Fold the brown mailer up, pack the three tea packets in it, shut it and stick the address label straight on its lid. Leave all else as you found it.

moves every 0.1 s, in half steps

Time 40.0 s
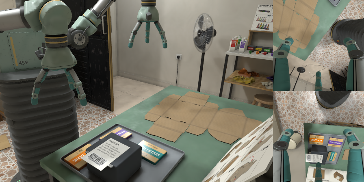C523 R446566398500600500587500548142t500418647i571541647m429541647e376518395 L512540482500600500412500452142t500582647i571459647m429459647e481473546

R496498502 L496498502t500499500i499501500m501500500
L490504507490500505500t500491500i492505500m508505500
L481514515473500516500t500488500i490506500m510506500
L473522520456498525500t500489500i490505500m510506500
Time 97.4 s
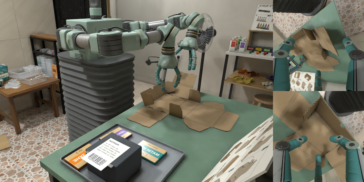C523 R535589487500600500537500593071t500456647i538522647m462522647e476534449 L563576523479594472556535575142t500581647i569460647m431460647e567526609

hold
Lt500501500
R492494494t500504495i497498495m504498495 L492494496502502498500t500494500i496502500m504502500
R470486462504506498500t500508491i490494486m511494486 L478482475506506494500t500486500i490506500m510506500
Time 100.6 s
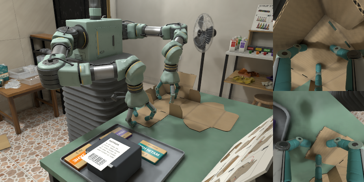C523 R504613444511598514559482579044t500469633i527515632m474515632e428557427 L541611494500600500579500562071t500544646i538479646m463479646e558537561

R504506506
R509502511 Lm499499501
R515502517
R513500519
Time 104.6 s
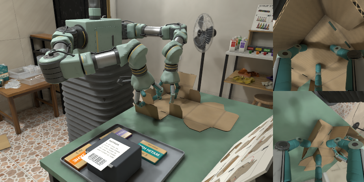C523 R514594457523592531555462574044t500471632i527515632m474515632e431552426 L541610494499600499579501562072t500544646i538478646m462477647e559537562

R548432567506500494500t500504500 Lt500502500
R552442571508500495500t500502500
R555452578508500495500
R559466582508500495500
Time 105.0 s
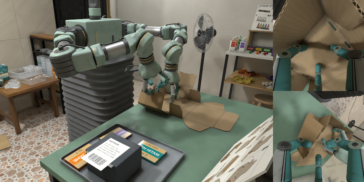C523 R522585468526590534554457572042t500472632i527515632m474515632e440547428 L541610494500600499579501562073t500545646i538478646m462477647e559537562

R559478582508500493500t500500501 Li500494502
R548488567t500499500 Lm495498501
R531494542t500498500 Lt500501501
R515496521504500498500t500498500
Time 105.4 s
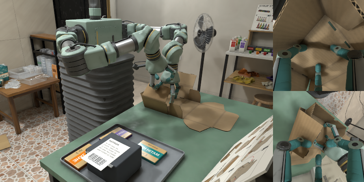C523 R529583478528589537553454571043t500471632i527515632m474515632e448547431 L541610494499600499579501562073t500545647i538478647m462477647e559537562

Lm495499501
Rt500499500
Lt500500501
Rt500499500 Lm495499501
Lt500499500
Rt500499501 Lt500500499m495500501
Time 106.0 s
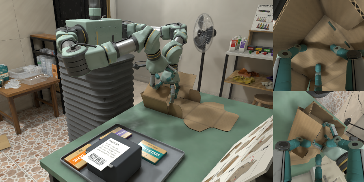C523 R529583478528588538553453571044t500470632i527515632m474515632e449547432 L541610494500600500579500562073t500545647i538478647m461477647e558537561

hold
hold
R502502500t500499501 Lm496500501
Lt500499500
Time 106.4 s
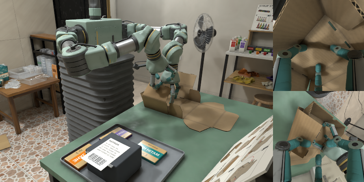C523 R529583478528588538553453571044t500470633i527515632m474515632e449547432 L541610494499600499579501561073t500545646i538478647m461477647e559537562

Lm496501501
R502502500
Lt500499501
Li501495501
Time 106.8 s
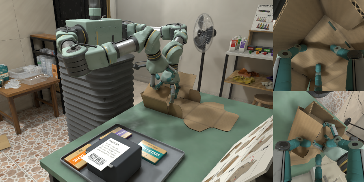C523 R530583478528588538553453570044t500469633i527515632m474515632e449547432 L541610494499600499579501561073t500544646i538478647m461477647e559537562

hold
R496498496498500500500 Lm496502501
R480492473496500502500
R461488446492500505500 Lt500499500m497502501
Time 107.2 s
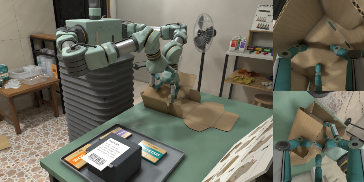C523 R529583477528589537553454571044t500469633i527515632m474515632e448547431 L541610494500600499579501562073t500544647i538478646m461477647e558537561

R445492424490500507500
R437502416487500509500
R437518416485500511500 Lm497503501
R443516422485500511500
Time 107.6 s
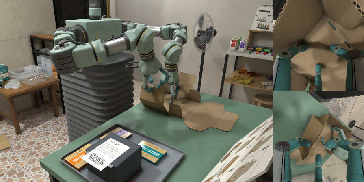C523 R520583465524592531555460573045t500469633i527515632m474515632e440544428 L541610494500600499579501562073t500544647i538478646m461477647e558537561

R457476443t500500499
R474436464t500501499 Lt500498500i502494502
R489432485
L500522504
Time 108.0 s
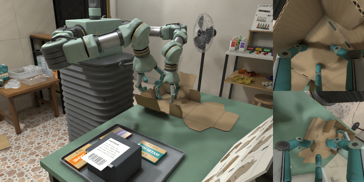C523 R514578457522594527556465575045t500469632i527515632m474515632e435539427 L541610494500600499579501562073t500545647i538478646m461477647e558537561

hold
R500494500
Lm497503501
hold
Rt500500501i500501501m499500501
Rt500493507i506504507m493504507 Lt500497499m498504500
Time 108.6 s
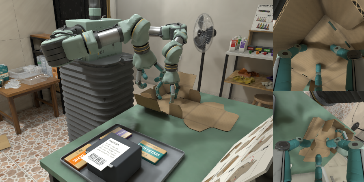C523 R514576457521594527556466575045t500470633i527515632m474515632e435537427 L541610494500600499579501562073t500545647i538478647m462477647e558537561

Rt500481512i521512514m479512514
Rt500461514i532518514m468519514 Li502493502
R500498502t500461507i535520506m465521506 Lt500499500
Rt500471501i525514500m476514500 Lm498503501
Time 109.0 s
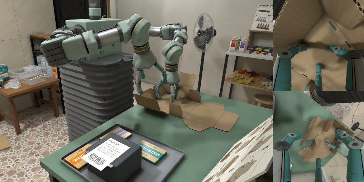C523 R514576457521594527556466575105t500439648i553530648m447530648e435537427 L541610494499600499579501561071t500542646i538479646m462478646e558537561

Rt500486498 Lt500500501
Li502492502
Rt500498499 Lt500501501
R504502498498500502500t500506500i495498500m504498500
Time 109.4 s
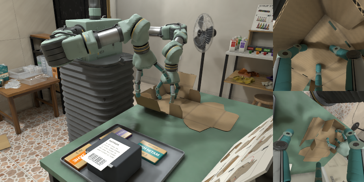C523 R514576457521594527556466575142t500419647i571541647m430541647e435537427 L541610494499600499579501561071t500542646i538479647m462478646e558537561

R519512489492500503500t500513500i489494500m510494500 Lt500502500
R537524478484500505500t500512500i490494500m510494500 Li502491501
R552532475478502507500t500508499i491495499m509495499
R561536478476502507500t500505500i490495500m509495500 Lt500502500
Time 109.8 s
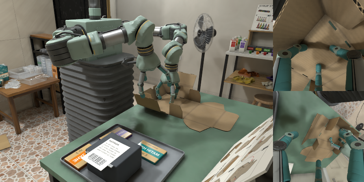C523 R517578455519595523557470577122t500431647i560535647m440535647e440537428 L541610494499600499579501561071t500542646i538479646m462478646e558537561

R565538484476502507500t500504500i490494500m510494500 Lt500503501
R567536490476502505500t500505500i490494500m510494500
R570536496476502505500t500507500i490494500m510494500 Li502490502
R570534500476502505500t500508500i490494500m510494500 Lt500504501
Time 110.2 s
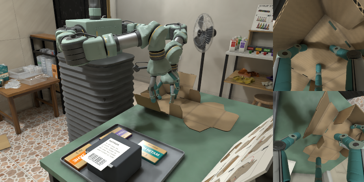C523 R528585451516598509559484579096t500439647i547527647m453527647e451538432 L541610494500600499579501561071t500542646i538479646m462478646e558537561

R572532506478502505500t500508500i490494500m510494500
R571532512480502505500t500495500i490494500m510494500
R573530517480502505500i490494500m510494500
R567526518482500505500i490494500m511494500 Lt500505501m499502501
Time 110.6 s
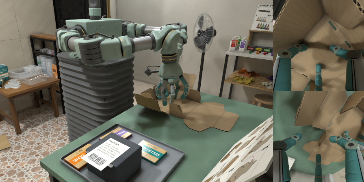C523 R539590452513599497560494580078t500439647i535520647m465520647e463539439 L541610494499600499579501561071t500542646i538479646m462478646e558537561

R549518513486500503500i489494500m511494500 Li502489502
Ri489494500m511494500
Rt500506500i498499500m502499500
Rt500519499i489493495m512493495 Lt500506500m499503501
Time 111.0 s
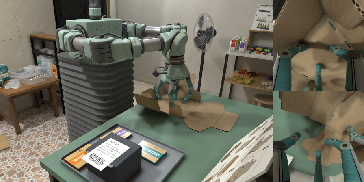C523 R545592453511599491560500580061t500438647i524514647m477514647e470539444 L541610494499600499579501561071t500543647i538478647m462478647e558537561

Rt500508500i496498500m504497500
Rt500510500
Rt500512500i500500502 Lt500503500i502491501
Lt500496500i494501500m506504500
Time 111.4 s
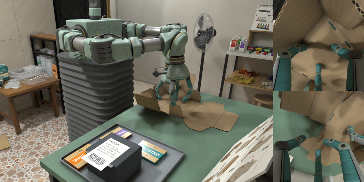C523 R546592453511599491560500580044t500455647i520512647m481511647e470539444 L541610494499600499579501561075t500548647i538478647m462478647e558537561

Rt500512500 Lt500489499i488506498m513508498
Rt500512500 Lt500484497i481511495m519511495
Rt500512500 Li482510496
Rt500509499i497498499m504498498 Lt500490499i492505499m505503499
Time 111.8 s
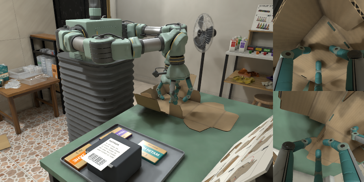C523 R546592453511599491560500580032t500471647i519511647m481511647e470539444 L542611495501600500579499562047t500540644i524486643m477487643e558537561

Rt500514494i481489490m520489489 Lt500496501i504498502m494497502
Rt500504500i501500500m500501500 Lt500499502i509495503m490494503
R498514502t500508498i492496496m507496497 Lt500501501i511494503m490494503
R502536502t500497503i510506505m490506505 Lt500501501i511494503m490494503
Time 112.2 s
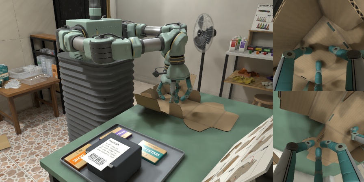C523 R546593454511599491560500580014t500481645i512507644m488507644e470540444 L542611495502600501578498562050t500540645i525486643m474485644e558537561

R502552502i507504503e508544506 Lt500501501i510494503
R502558502e504550506 Lt500501501m491494503
R500544502 Lt500501501i509494503
hold
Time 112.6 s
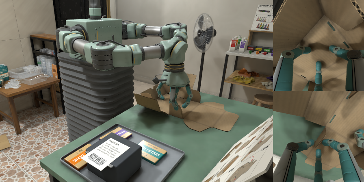C523 R546600454511599491560500580026t500478647i518510646m482510646e470546444 L542611495502600500578499562054t500541645i528485644m472484644e558537561

R498510500 Lt500501501m492495502
R498504500
Lt500501501m492495502
Li508494502
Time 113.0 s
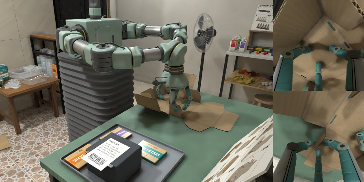C523 R546602454511599491560500580027t500478647i518511646m482511647e470547444 L542611495501600500578499562056t500542646i528484644m470483645e558537561

Rt500502500i499499500m502499500
R500498500t500505500i496498500m504497500
Rt500505500m504497500 Li508495502
R500498502t500505500i496498500m505497500
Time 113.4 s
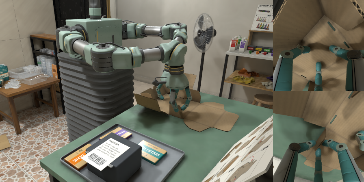C523 R546602454511599491560500580018t500483647i515509647m485508647e470547444 L542611495501600500578499562058t500542646i530483644m470483645e558537561

R500498502t500505500i496498500m505498500
Rt500505500i496498500m505498500 Lt500501501
Rt500505500i496497500m505497500
Rt500505500i496497500m505497500
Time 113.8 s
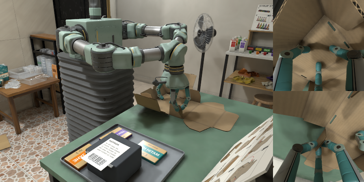C523 R546602454511599491560500580007t500489647i511506647m490506647e470547445 L542611495501600500578499562058t500542646i530483644m470483645e558537561

Ri496497500m505497500
Rt500500499i495497499m501499499
Ri494497499
Rt500504499i497498499m503497498
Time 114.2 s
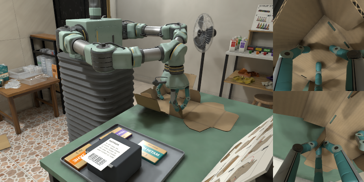C523 R546602454511599491560500580004t500488647i507505647m492505647e470547445 L542611495501600500578499562058t500542646i530483644m470483645e558537561

Rt500512494i489493492m514491492
Rt500520489i480488484m523487484
Rt500523486i475485479m527484479
Rm525485480
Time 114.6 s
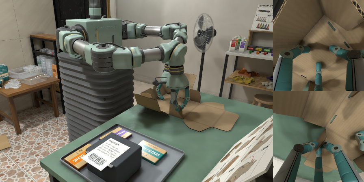C523 R546603454511599491560500580000t500491646i506504646m495504646e470547445 L542611495501600500578499562058t500542646i530483644m470483645e558537561

hold
R500498502
Rm525484480
hold
R500498502
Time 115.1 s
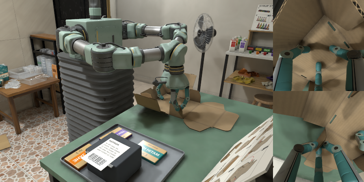C523 R546603454511599491560500580000t500491646i506504646m495504646e470547445 L542611495501600500578499562058t500542646i530483644m469483645e558537561

R494492508498500496500
R485484513495500490500
R477478519491500485500
R468476524487500483500
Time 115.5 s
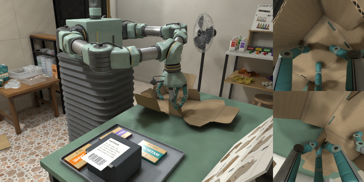C523 R544601456516598488560500580000t500491646i506504646m495504646e468547443 L541611494501600500578499562059t500542646i531483644m470482645e558537561

R466476528487500483500
R464478530487500481500
R464480532487500481500i477486480m525485479
R462484532487500481500
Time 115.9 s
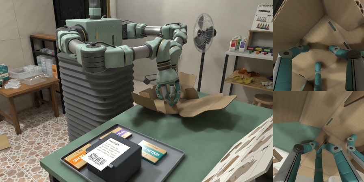C523 R539599459526595480560500580000t500491647i505504646m495504646e462546439 L541611494501600500578499562060t500541646i534483644m470481645e558537561

R462488534487500481500
R462494534487500481500
R464500536487500481500
R462508536487498481500
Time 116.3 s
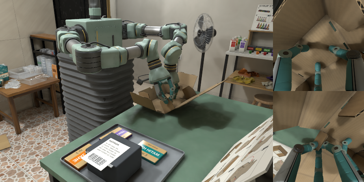C523 R534598462535590473560501580000t500491646i505505646m495504646e458546436 L541611494501600500579499562061t500540646i535483645m469480645e558537561

R464516534487498481500
R464524532487498481500
R464530530489500483500
R466536528493500488500
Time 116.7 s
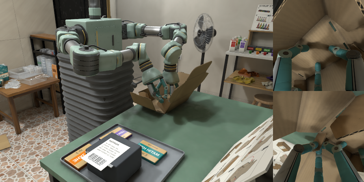C523 R529600467546582465560500580000t500491646i505505646m495504646e456548435 L541611494501600500579499562061t500540646i535483645m469480645e558537561

R475534522496500494500
hold
hold
hold
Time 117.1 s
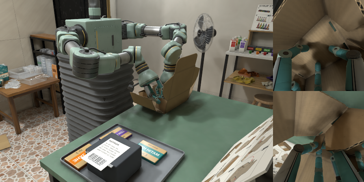C523 R527602469548580464560500580000t500492646i505505646m495504646e455551435 L541611494501600500579499562061t500540646i535483645m469480645e558537561

hold
hold
R498514502500502500500
R496514502496506496500
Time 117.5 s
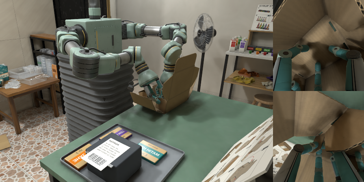C523 R526602469548579463561500580000t500492646i505505646m495504646e455551435 L541611494501600500579499562061t500540646i535483645m469480645e558537561

R494514502494508494500
R494512500494508494500
R492512500494510494500
R492510500494510494500 L500516504
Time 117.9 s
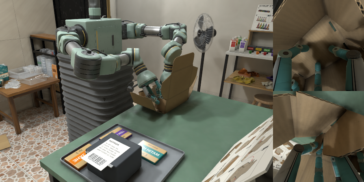C523 R525602469550576458564500577000t500492646i505505646m495504646e457552436 L541611494501600500579500562061t500540646i535483645m469480645e558537561

L494500506500508502500
R496508500498504498500 L490478507500514502500
L488444507500516502500
Ri477485481 L490408505t500502500
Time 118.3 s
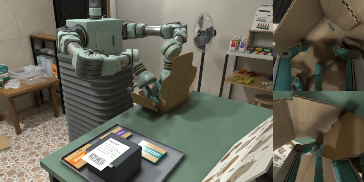C523 R525602469551574456566499575000t500492646i505505646m496504646e457552436 L540609495500600500582500558067t500542647i536479646m464479646e558536561

L493384510t500502500i502499500m497499500
L499382518500504498500m498499500
L501414518
hold
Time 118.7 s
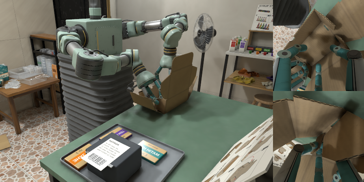C523 R525602469551573456566499575000t500492646i505505646m496504646e457552436 L540591497501600500584500555071t500544647i538478646m462478646e558524564

L502480508
L502492504500500500500
L500496502
hold
R498498502500500500500
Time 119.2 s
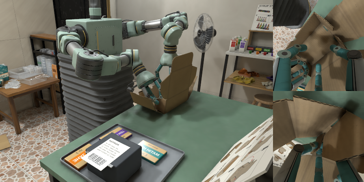C523 R525602469551574456566499575000t500492646i505505646m496504646e457552436 L540590498501600500584500555072t500544647i538478646m462478646e558522565

hold
hold
hold
R498500502
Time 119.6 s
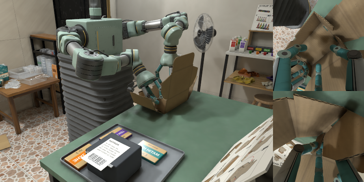C523 R525602469552573456566499575000t500492646i506505646m496504646e457552436 L540590498501600500584500555072t500544647i538478646m462478646e558522565

hold
hold
R496506504502500504500 L512482527496506496500
R496512504 L529470554493512490500
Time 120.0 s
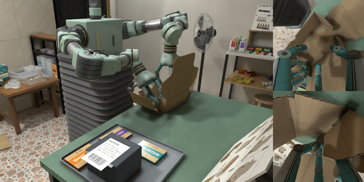C523 R525602469552573456566499575000t500492646i505505646m496504646e457552436 L540589498501600500584499554072t500544647i538478646m462478646e558522566

R496512504502502504500 L553474577485524479500
L567488584480530473500
L556498564483526477500
L534500538489516485500
